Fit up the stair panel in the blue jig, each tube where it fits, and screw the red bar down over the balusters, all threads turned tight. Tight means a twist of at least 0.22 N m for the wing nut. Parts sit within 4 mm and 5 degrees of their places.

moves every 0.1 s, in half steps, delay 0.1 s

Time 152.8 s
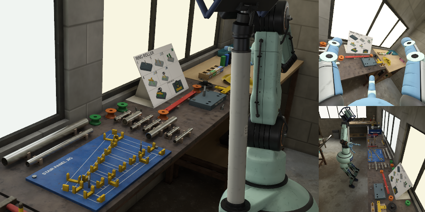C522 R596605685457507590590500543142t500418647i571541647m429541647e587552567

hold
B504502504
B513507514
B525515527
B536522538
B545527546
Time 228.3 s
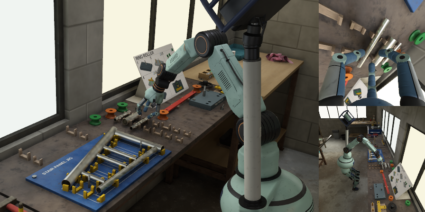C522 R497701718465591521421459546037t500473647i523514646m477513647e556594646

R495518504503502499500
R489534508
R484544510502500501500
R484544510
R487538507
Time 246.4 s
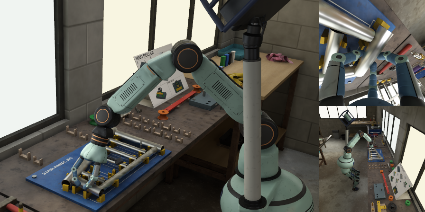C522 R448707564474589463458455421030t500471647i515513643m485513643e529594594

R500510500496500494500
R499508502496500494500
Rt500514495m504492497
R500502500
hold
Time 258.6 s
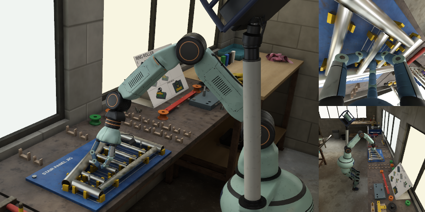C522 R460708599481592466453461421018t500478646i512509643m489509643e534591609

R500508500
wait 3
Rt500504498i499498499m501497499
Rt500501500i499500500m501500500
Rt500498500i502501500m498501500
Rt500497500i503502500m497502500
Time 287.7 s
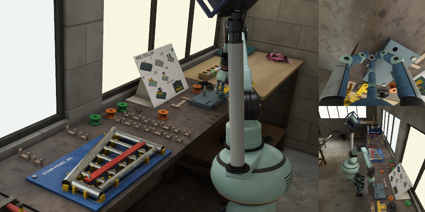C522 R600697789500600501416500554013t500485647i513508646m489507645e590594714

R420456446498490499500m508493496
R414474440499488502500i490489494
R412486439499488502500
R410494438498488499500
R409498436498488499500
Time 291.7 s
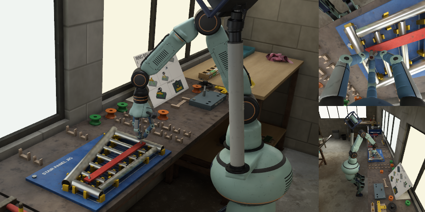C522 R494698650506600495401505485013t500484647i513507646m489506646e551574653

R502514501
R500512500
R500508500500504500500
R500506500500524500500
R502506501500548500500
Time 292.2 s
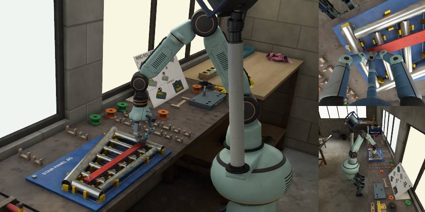C522 R494702650506600495401505486013t500484647i513507646m489506646e548576653

R504504502500572500500
R504502502500592500500
R504502500498602499500
R504502500498604499500
R503502499500604500500
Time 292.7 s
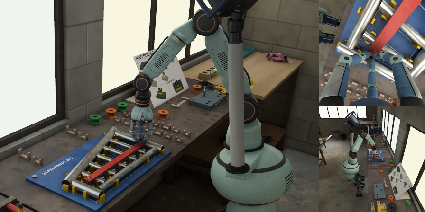C522 R494702650501600491415505552013t500484647i513507646m489506646e550575654

R503502499500594500500
R503500499500560500500
hold
R501502498500504500500
hold
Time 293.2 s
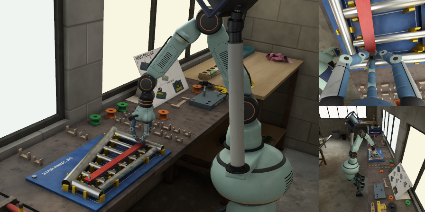C522 R495702650495600492464506593013t500484647i513506646m489506646e553573653

Rt500510496i492492495m502495499
Rt500503499i497497499m501498500
Rt500499500i501500500m499500500
Rt500497500i503501500m497501500
Rt500495500i504502500m495502500
Rt500483499i515508499m483509500
Ri519511499m479511500
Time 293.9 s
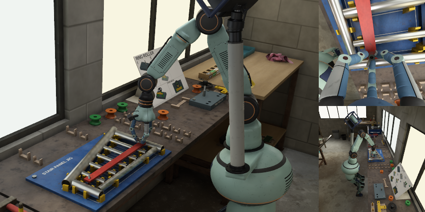C522 R495703650495600492465506593019t500481647i516508647m487508646e553573653

Ri513508499m485508500
Ri505504500m494503500
Ri499500500
hold
hold
R494492508510500494500
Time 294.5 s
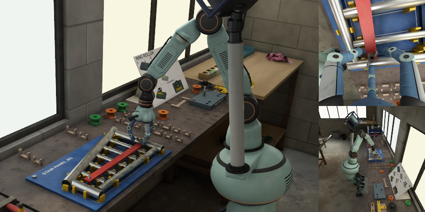C522 R495703650495600492465506593053t500466646i530517646m470517646e553573653

R485488517519500489500
R470492510514500494500
R460496504
R461500518
R472500537
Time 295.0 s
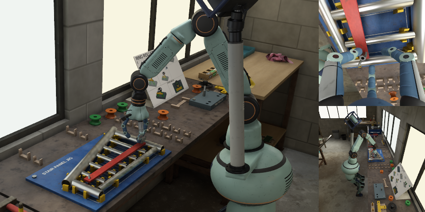C522 R488701653500600501465499594053t500466646i529517646m470517646e549575652

R497500546t500501500
R519500546t500503500
R538500531t500504500
R549500509
R546500481t500503500
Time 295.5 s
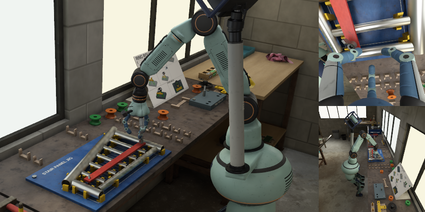C522 R491701662499600501465499594052t500466647i529517646m470517646e549575656

R533502461
R508502453t500498500
R483502453t500496500
R463502467t500495501
R451500491t500495501
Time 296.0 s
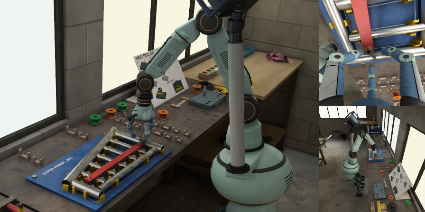C522 R495701653499600501465499594050t500469646i529517646m470517646e552573653

R453500517500500500500
R466500536
R492500546
R514500548t500503499
R535500532t500504499
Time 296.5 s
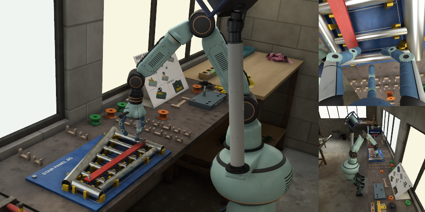C522 R487701659500600501465499594055t500462647i529517646m470517646e547577654

R549500514t500505499
R547500488
R538502465t500502500
R516502452t500499501
R489502452t500497501
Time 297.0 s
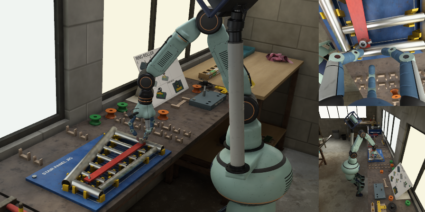C522 R497701658499600501465499594049t500470646i529517646m470517646e553573654

R466502465t500496501
R454502485t500496501
R452500511t500496501
R461500532
R486500545
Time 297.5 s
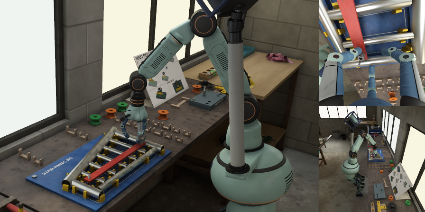C522 R487701654500600501464499593054t500463647i529517646m470517646e548576652

R509500547t500502499
R531500536t500504499
R546500519
R550500494t500505499
R542500470
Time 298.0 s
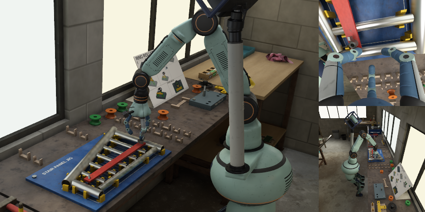C522 R493701662499600501465499594052t500467647i529517646m470517646e550575656

R519502454
R494502450t500497500
R471502460t500496501
R455502479t500496501
R452500507t500496501
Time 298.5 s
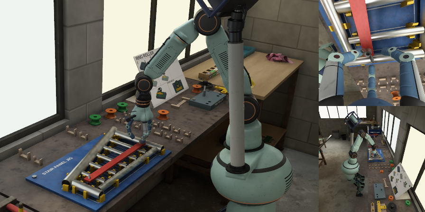C522 R493702652500600502465498593051t500467646i529517646m470517646e551574652

R460500529
R480500544
R502500548t500502499
R527500539t500504499
R545500523t500505499
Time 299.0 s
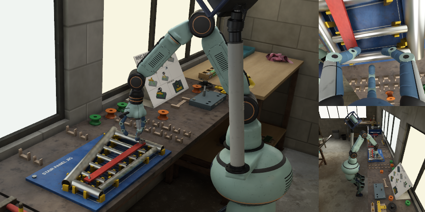C522 R487702660500600501465499594055t500462647i529517646m470517646e547577655

R548500498t500505499
R544502475t500503500
R524502458
R500502455
R493502470t500496501
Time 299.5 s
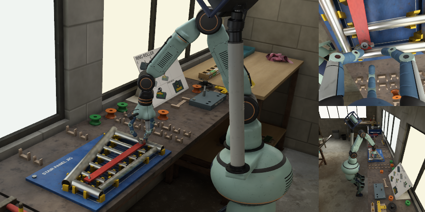C522 R496702656499600501465499594049t500471646i529517646m470517646e552573654

R497500489t500495501
R511494501
R521490502t500496501
R517492502t500499500
R506498501
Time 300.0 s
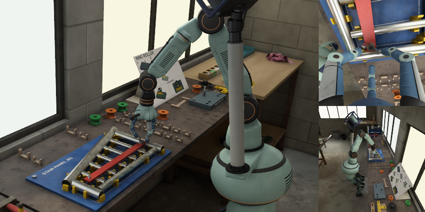C522 R498701654499600501465499594053t500465647i529517646m470517646e554572653

Rt500501500
hold
R500496500t500505500i497498500m504498500
R500474500t500505500
R495452504500498500500t500505500i497498501
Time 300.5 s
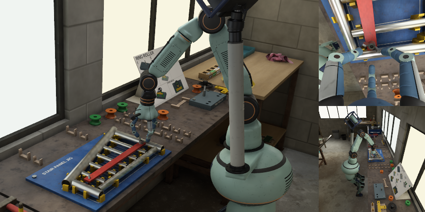C522 R499700654500600501465499594049t500468647i528516646m472516646e555572653

R485444526502488505500t500501500i499500500m501500500
R470448550503476508500t500504499i496498499m504498499
R461462563503470511500t500501500i498499500m502499500
R461478568505466512500t500504499i496497499m504498499
R462488566509466513500t500499501i501500501m499500501
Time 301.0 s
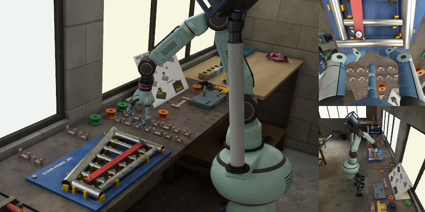C522 R492687665493600503449494586040t500473646i524514646m476514646e562569654

R462492566511466514500i500500501m500500501
R461496563512468513500i501501501
R462500561512468511500
R465500561512466511500
R465500561513466509500
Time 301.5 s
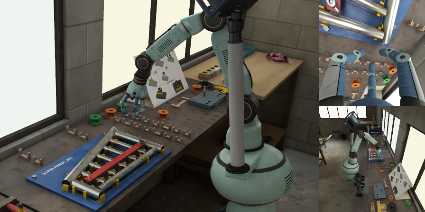C522 R481685683480598508426480564040t500472647i525514647m476514647e559571658

R465500559514468507500
R465502559515468506500
R465500559516468504500
R465500559515466501500
R465500559514466498500
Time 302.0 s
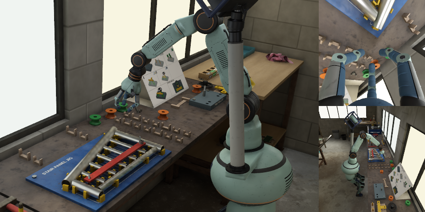C522 R472685699472595513411469535040t500472647i524514647m476514647e554575663

R465502561514466498500
R467502560513468497500
R471500561513468496500
R476500564513466493500
R480500566512466490500
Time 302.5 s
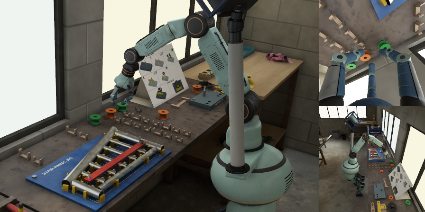C522 R463685716471595516404471501040t500472647i524514647m476514647e546581670

R486500567510466489500
R494500569510466489500
R503500569508466488500
R513502567506468488500
R524500562505468487500
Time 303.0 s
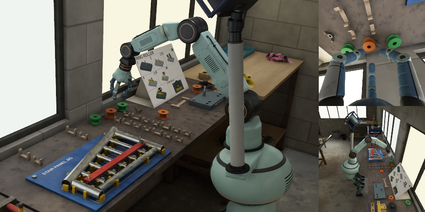C522 R461685735477596515407483469040t500472647i524514647m476514647e541589679

R534500560504468484500
R543500556502466483500
R548500551499466484500
R553504550497468485500
R554510548496468487500
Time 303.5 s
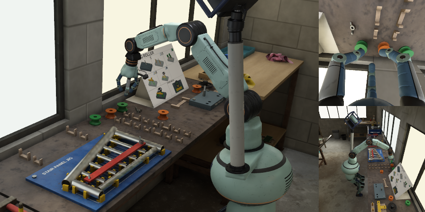C522 R473686750488599510419496441040t500472647i524514647m476514647e541595688

R554522548494468486500
R549532545492468485500
R538550535493468487500
R527562523494472490500
R512560511496480494500
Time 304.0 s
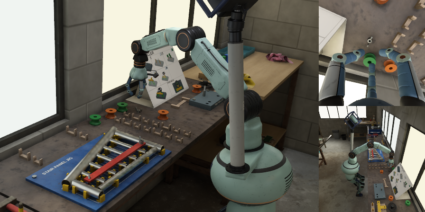C522 R486695761498600502441500420040t500472647i524514647m476514647e541603698

R504548505497490496500
R500526500500496500500
hold
hold
hold
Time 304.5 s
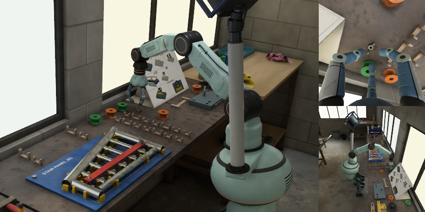C522 R487703762500600500447500415040t500472647i524514647m476514647e540609701

R504518502500502500500
R507538504
R505550503
R502550501
R501538498
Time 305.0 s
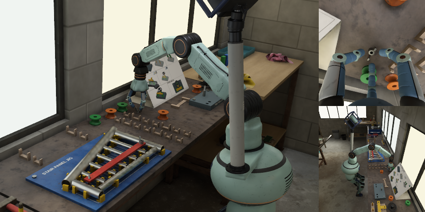C522 R488711762500600500446500416040t500472647i524514647m476514647e539611703

R500528500
R500514500
hold
hold
Rt500506500i495497500m505497500
hold
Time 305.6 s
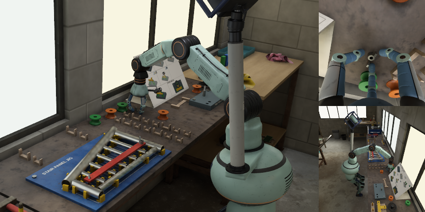C522 R488716762500600500446500416040t500472647i524514647m476514647e538614704

Rt500507500i495497500
Rt500506500i495497500m505497500
R500500500498500499500t500506500i495497500m505497500
Rt500506500i495497500m505497500
Rt500506500i495497500m505497500
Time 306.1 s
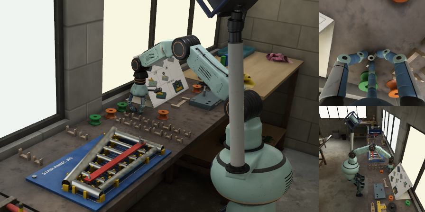C522 R488716762500600500446500416023t500481647i518510647m483510647e538615704

Rt500502499i495497499m505497499
Ri499499499m505496499
Rt500504499i498498499m502498499
Rt500509497i494496497m505496497
Rt500512495i489493494m509494494
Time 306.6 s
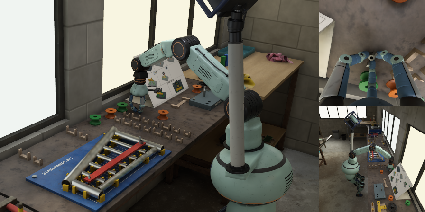C522 R487716762500600500446500416016t500483647i514509647m487508647e538615704

Rt500513494i487491493m512491493
hold
Ri489491493
hold
hold
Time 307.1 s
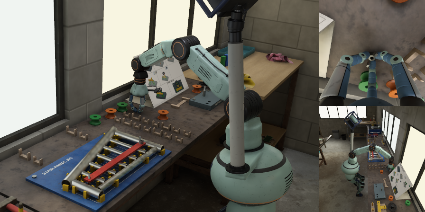C522 R488716762500600500446500416013t500486647i512508646m488508646e538615704

R500480500
R500456500
R499428497503504504500i490490494m510491494
R498412490504506505500
R496408469506508505500
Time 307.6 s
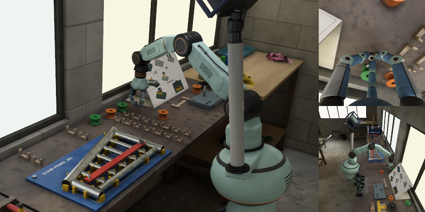C522 R487705762499600501444500417013t500485647i512508646m488508646e539610702

R490416445507510508500
R485432423506512510500
R482452408506512510500
R481472401505512512500
R481484396504512513500
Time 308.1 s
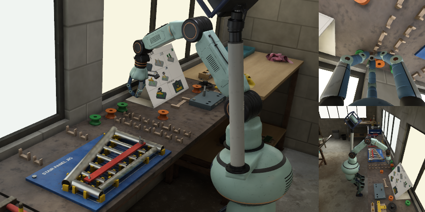C522 R484687743491599508436500423013t500485647i512508646m488508646e546590687

R482492394504512513500
R482496394503512513500
R480500393500512513500i491490494m509491494
R479500395497512514500
R481500396496512512500
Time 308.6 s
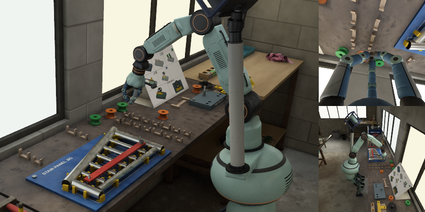C522 R478686715479597513428493431013t500485647i512508646m488508646e552578670

R481500396496512512500
R481500396494512512500
R481500396491512509500
R481500396490512506500
R479500397488512505500
